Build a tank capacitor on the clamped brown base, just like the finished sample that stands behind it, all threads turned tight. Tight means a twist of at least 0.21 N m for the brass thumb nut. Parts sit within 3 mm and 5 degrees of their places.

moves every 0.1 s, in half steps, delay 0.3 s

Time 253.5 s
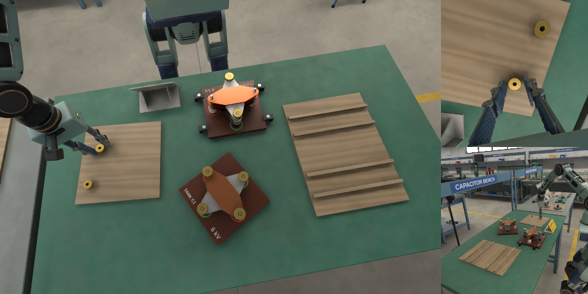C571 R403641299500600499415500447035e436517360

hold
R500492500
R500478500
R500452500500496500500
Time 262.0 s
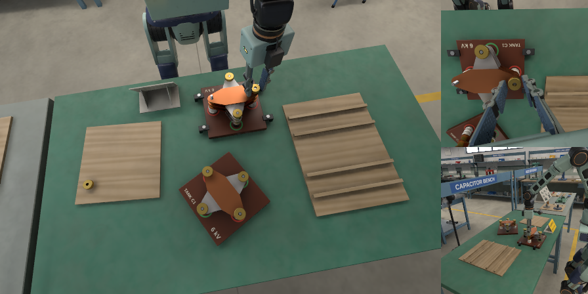C571 R525621337501600499591500540038e510496405

R500500500501408502500
R498500501500386503500
R500500500500382500500
R498500501500382500500
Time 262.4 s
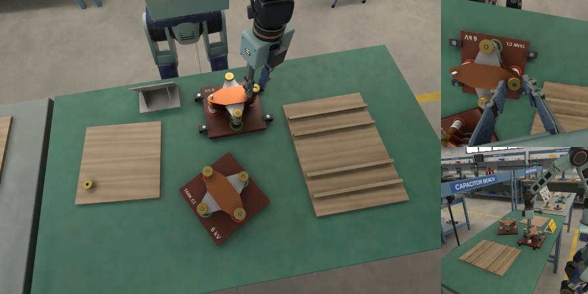C571 R525621337501600499578500563038e508495404

R498500501500384500500
R501500502500384500500
R500500500501384502500
R500498500501384502500
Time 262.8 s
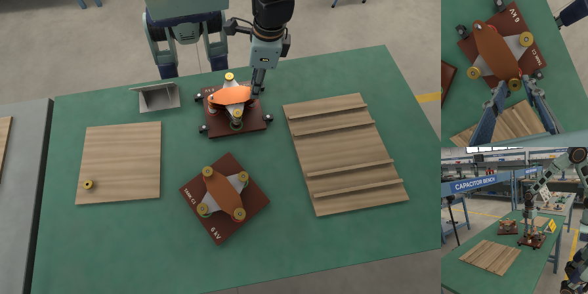C571 R524621338500600499490501599038e500492399

R500498500500382500500
R500500500500382500500
R500502500501384502500
R502500499501384502500
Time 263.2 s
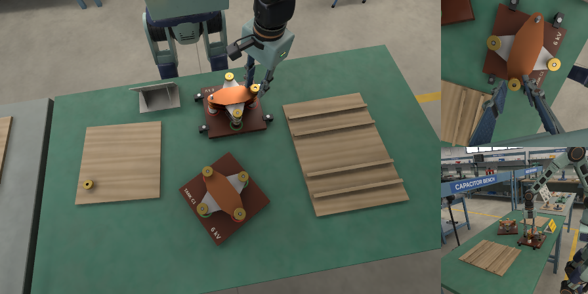C571 R524621337500600499423501564038e496492396

R500500500500386500500
R500500500500384500500
R500500500500382500500
R500500500501382502500
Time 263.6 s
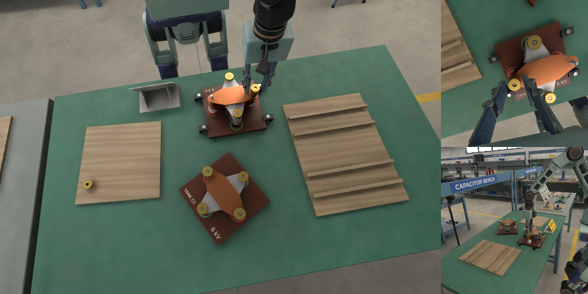C571 R524621337500600499404500470038e489491392

R498500501501382502500
R500500500500384500500
R500500500500384500500e482502486
R500500500500386500500
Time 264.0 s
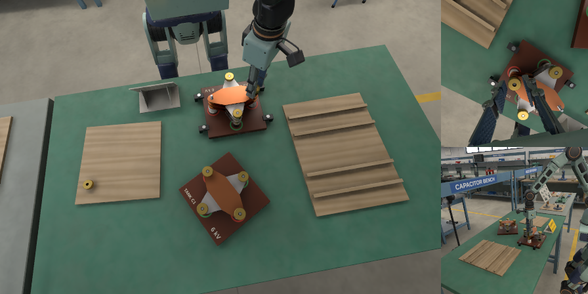C571 R524621337500600499454499411038e485491389

R500500500500384500500
R497500500501384502500
R500500500501384502500
R502500499500384500500
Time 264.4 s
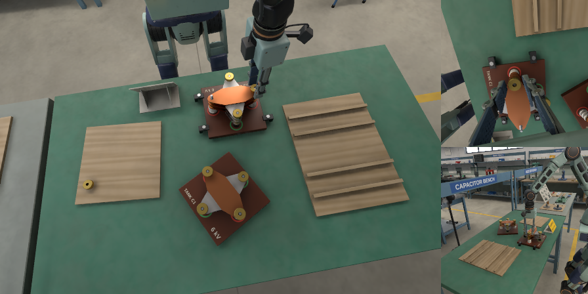C571 R524621337501600499549499413038e479492385

R500500500500384500500
R498500501500384500500
R500500500500384500500
R500500500500384500500
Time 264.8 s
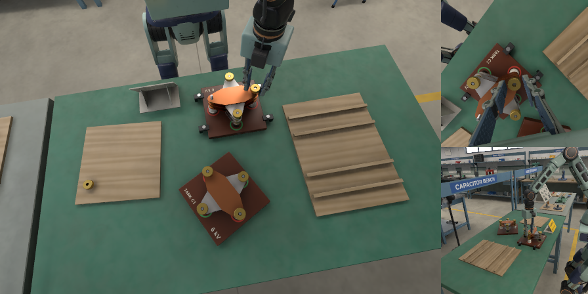C571 R524621337500600499599500483038e473493380

R500500500500392500500
R500500500500434500500
hold
hold
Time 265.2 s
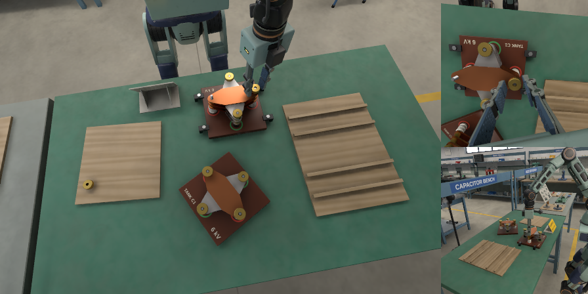C571 R524621337500600499577501564038e466496375

hold
R500502500500500500463
hold
hold
hold
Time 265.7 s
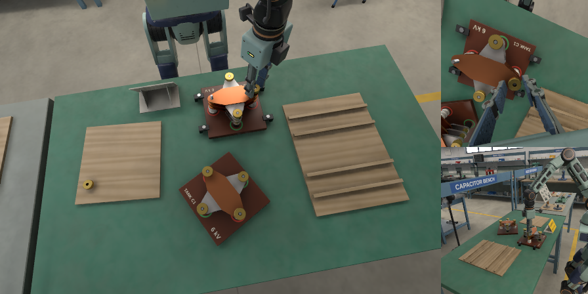C571 R524621337500600499570501571038e465497375

hold
hold
R500500500500528500500
R500500500500574500500
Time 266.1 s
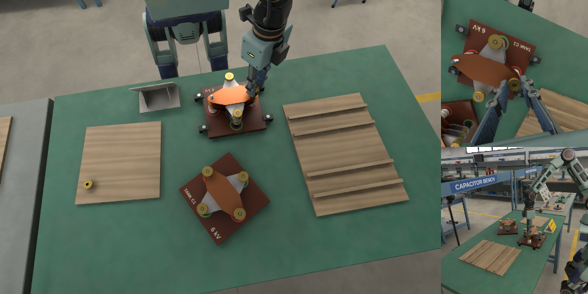C571 R524621337500600499570501572027e465497375

R498500501500604500500
R498500501500616500500
R498500501500616500500
R498500501500618500500
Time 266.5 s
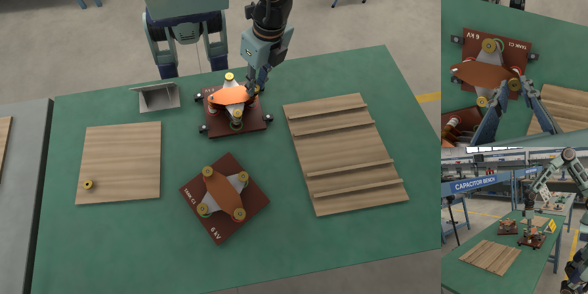C571 R524621337500600499591500541027e469495377

R498500501500616500500
R498500501500618500500
R498500501500616500500
R498500501500618500500
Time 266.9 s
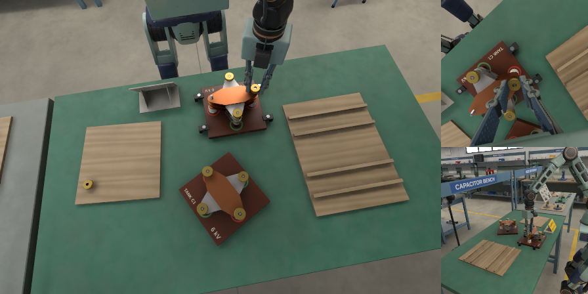C571 R524621337500600499590499455027e475493382

R498500501500616500500
R498500501500614500500
R498500501500616500500
R498500501500616500500
